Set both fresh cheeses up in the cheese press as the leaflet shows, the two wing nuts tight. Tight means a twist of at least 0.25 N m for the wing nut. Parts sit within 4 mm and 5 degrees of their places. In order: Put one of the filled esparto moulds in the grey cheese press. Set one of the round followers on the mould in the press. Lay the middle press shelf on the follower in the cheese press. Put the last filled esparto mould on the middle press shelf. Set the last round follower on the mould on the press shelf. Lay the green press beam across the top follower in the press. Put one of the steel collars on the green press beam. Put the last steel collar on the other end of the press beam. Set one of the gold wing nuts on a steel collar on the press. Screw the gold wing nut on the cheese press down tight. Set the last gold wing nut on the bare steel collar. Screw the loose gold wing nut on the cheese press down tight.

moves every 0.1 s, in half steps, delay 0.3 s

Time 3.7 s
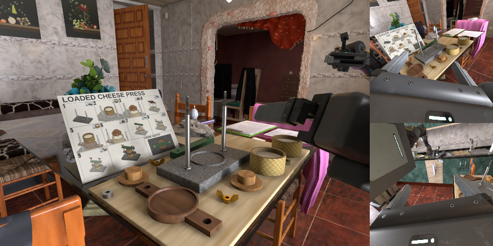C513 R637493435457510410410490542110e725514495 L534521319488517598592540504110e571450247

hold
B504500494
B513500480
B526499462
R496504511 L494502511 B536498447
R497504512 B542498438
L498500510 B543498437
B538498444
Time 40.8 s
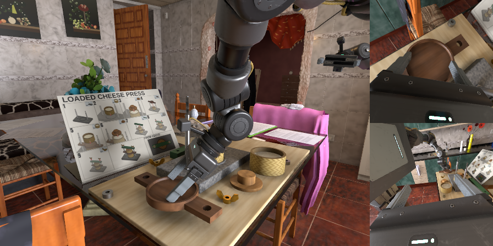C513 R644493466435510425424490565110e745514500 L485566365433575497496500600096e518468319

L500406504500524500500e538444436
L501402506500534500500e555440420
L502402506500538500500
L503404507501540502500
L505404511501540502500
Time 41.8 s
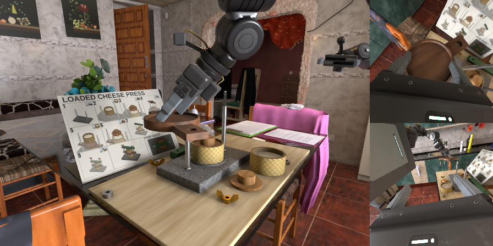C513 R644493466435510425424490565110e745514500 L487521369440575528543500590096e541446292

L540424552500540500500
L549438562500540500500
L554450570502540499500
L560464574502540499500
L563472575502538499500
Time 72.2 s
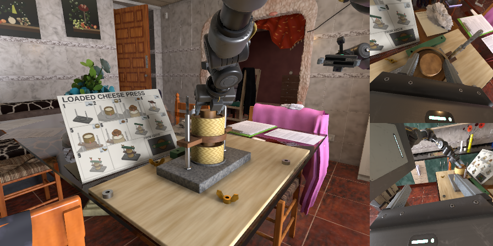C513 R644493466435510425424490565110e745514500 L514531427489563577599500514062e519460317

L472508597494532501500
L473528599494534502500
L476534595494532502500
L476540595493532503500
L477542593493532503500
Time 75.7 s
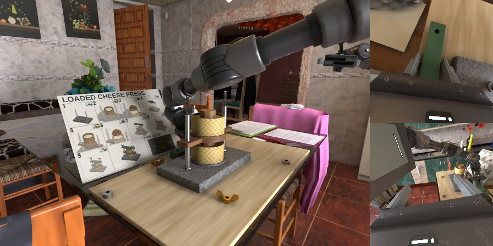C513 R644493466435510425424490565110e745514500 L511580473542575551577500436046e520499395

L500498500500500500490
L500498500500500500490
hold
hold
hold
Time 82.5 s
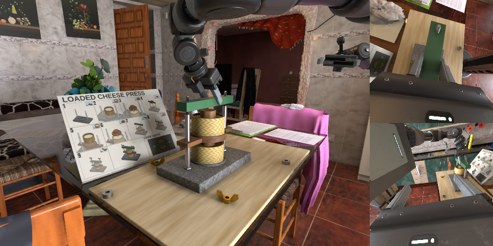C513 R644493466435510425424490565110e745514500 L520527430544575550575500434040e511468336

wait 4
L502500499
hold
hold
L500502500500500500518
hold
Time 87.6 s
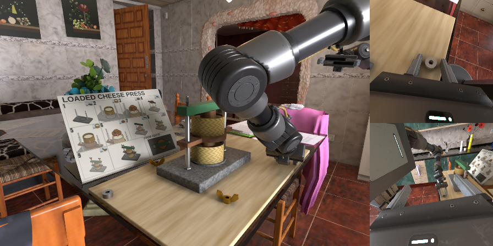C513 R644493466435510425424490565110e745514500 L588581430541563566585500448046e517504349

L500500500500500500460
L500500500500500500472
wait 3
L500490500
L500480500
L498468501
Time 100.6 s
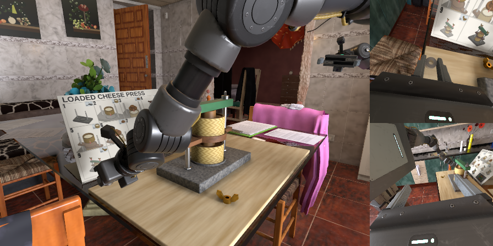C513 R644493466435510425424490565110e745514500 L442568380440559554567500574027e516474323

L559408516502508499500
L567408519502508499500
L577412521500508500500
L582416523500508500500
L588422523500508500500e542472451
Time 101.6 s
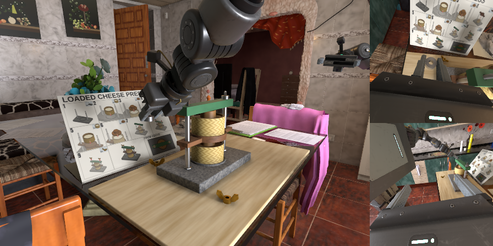C513 R644493466435510425424490565110e745514500 L475526389445558560574501567027e535453296

L577460521500504500500
L557472517500504500500
L532484508
hold
hold
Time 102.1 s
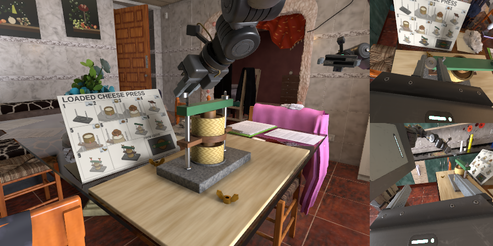C513 R644493466435510425424490565110e745514500 L496514395449559563578501563027e540448293

hold
hold
L501500502
hold
L499500503
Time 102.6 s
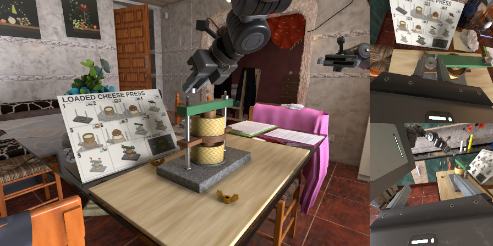C513 R644493466435510425424490565110e745514500 L499513396449559563578501562027e540448292

hold
hold
hold
L498500512
L496502526499500498500
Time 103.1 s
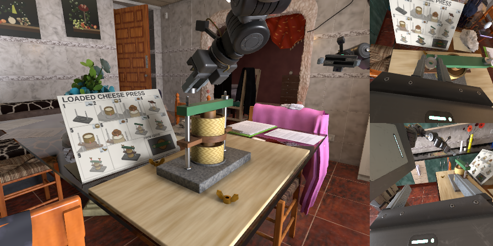C513 R644493466435510425424490565110e745514500 L498513396449559563578500562027e539448293

L493504534e470518526
L492504532
L494502527
L495502519
L497502514
L497500512
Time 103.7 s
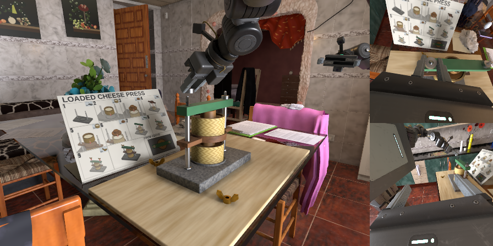C513 R644493466434510425424490565110e745514500 L497513402450559563578500562027e533451298

L499502507
L499504503
L502508499
L502508499
L502510499
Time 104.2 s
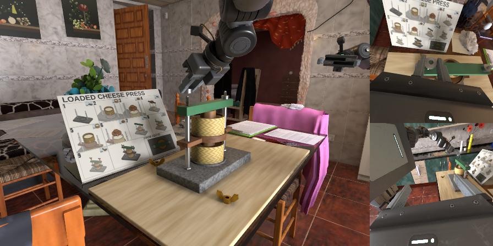C513 R644493466435510425424490565110e745514500 L496514405450559563578500562027e531452300

L500512500
L500512500
L500510500
hold
hold
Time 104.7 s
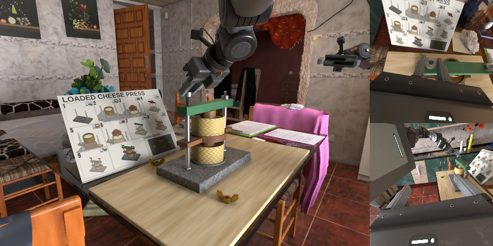C513 R644493466435510425424490565110e745514500 L496516405450559563578500562027e531453301

hold
L500508500
L500518500
L500524500
L500520500
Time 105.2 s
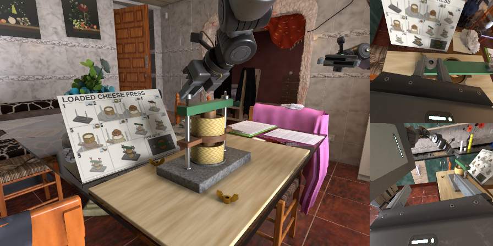C513 R644493466435510425424490565110e745514500 L496518405450559563578500562027e530453301

L500516500
L502510499
L502506499
hold
L500500500
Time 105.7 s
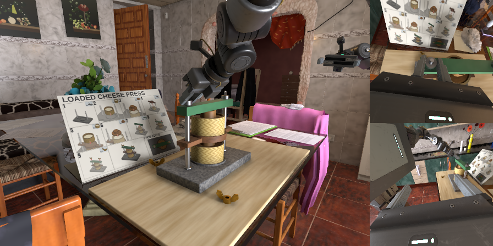C513 R644493466435510425424490565110e745514500 L496523405450559563578500562027e529455302

hold
hold
L500500500500500500515
hold
hold
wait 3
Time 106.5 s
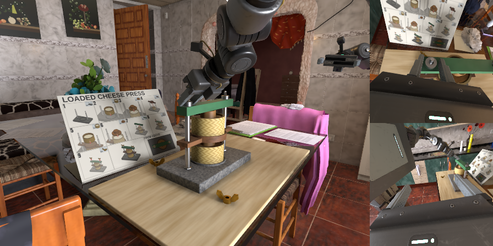C513 R644493466435510425424490565110e745514500 L496523405450559563578500562042e529455302

L513490484
L523484468498500496500
L533496451491494489500
L539520444483488481500
L538546447478484475500
L532560453477484473500
L527568458477484471500
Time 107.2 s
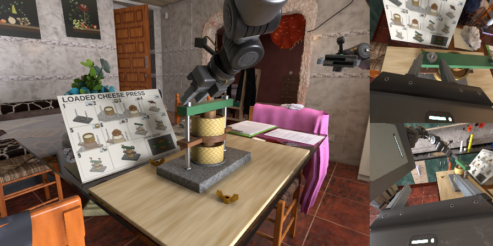C513 R644493466435510425424490565110e745514500 L501522398451564560577498564042e533450298

L527570456475484472500
L527570458475484474500
L527570462477484473500
L525572463477484473500
L525572463475484472500
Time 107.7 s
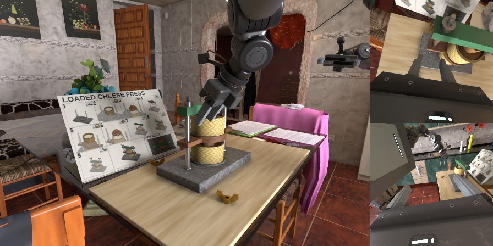C513 R644493466435510425424490565110e745514500 L509537387462584540566495574042e528449305

L527570462475484472500
L525570463475484474500
L525568463477484473500
L526566465478484475500
L525558467479486476500
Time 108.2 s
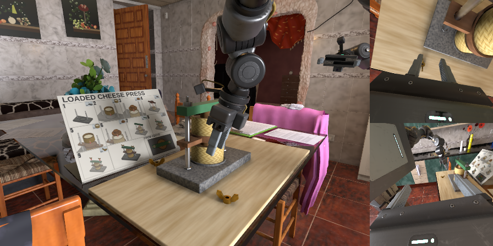C513 R644493466434510425424490565110e745514500 L516555378480596518554495584042e521457314

L521550473482488479500
L511528484488494488500
L506512493
hold
hold
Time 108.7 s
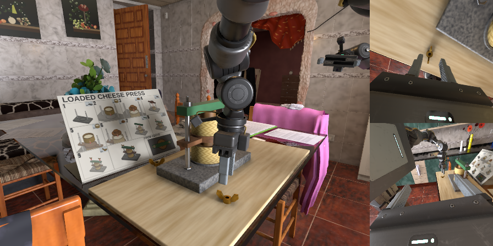C513 R644493466434510425424490565110e745514500 L522569371499600501543500590042e517466320

hold
L498520501
L498542501502502499500
L500554500
L499548498
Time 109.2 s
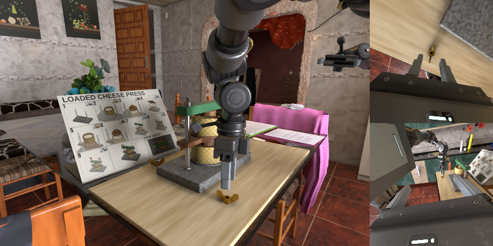C513 R644493466435510425424490565110e745514500 L522570370500600500543501590042e517467320

L500538500
L502526499
L500514500
hold
hold
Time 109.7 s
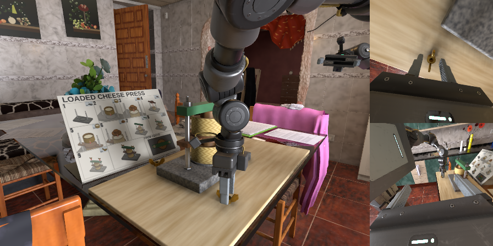C513 R644493466435510425424490565110e745514500 L522581370500600500544500590042e516473323

L500500500500500500460
L500500500500500500460
L500500500500500500460
L502498499500500500468
hold
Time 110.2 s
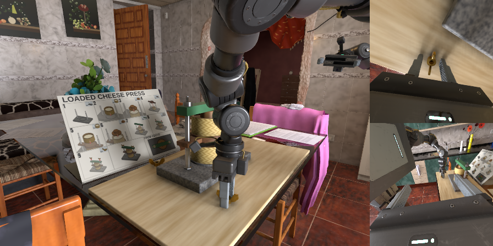C513 R644493466435510425424490565110e745514500 L522583370500600500544500590032e516473323

hold
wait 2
L501492502
L501480502
L501468502
L502460506500498500500
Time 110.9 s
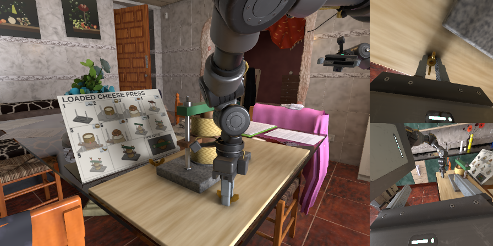C513 R644493466435510425424490565110e745514500 L522582370500600500544500590021e516473323

L510454513500488500500
L517448523500476500500
L526444535500466500500
L531440546500462500500
L538438553499458498500
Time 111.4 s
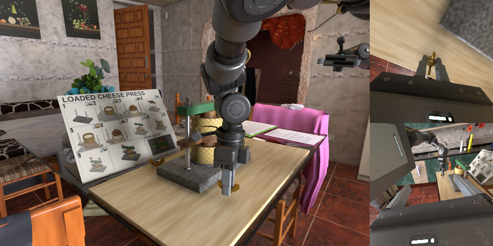C513 R644493466435510425424490565110e745514500 L523573372500600501539500592021e516469322

L540438557499456498500
L534452548499462498500e484522555
L524468535498474501500e485510546
L518476527500480500500e488492542
L517478523500482500500e488482538
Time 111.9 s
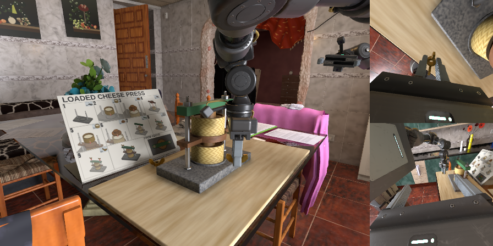C513 R644493466435510425424490565110e745514500 L531558384500600501506499600021e513474330

L515476524500482500500e488476538
L517476525500484500500e489476540
L522466536499476498500e486470554
Re502500499 L527452553499464498500e488456577
L532438569500452500500e489444594
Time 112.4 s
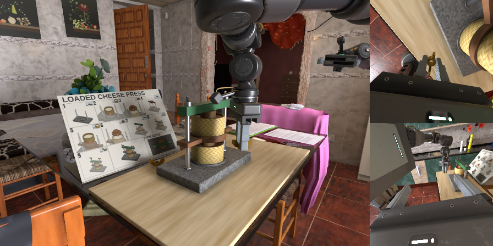C513 R644493466435510425424490565110e745514500 L535552391500600501489499599021e510470340

L532430578500448500500e499428603
L528428584500446500500e507414602
L518424588500444500500e516400593
L512426588499444498500e528396584
L505428587499444498500e531400567
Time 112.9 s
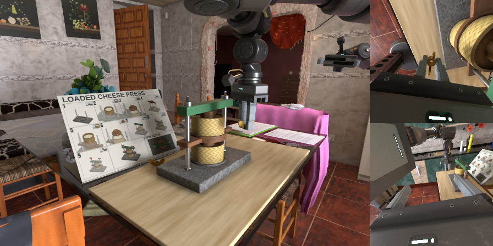C513 R644493466435510425424490565110e745514500 L542539406500600500455499589021e508455361

L500428591500444500500e534414564
L494430592500446500500e537426560
L492438593502448499500e541434559
L490446594502448499500e539450559
L492468582501454502500e533474560
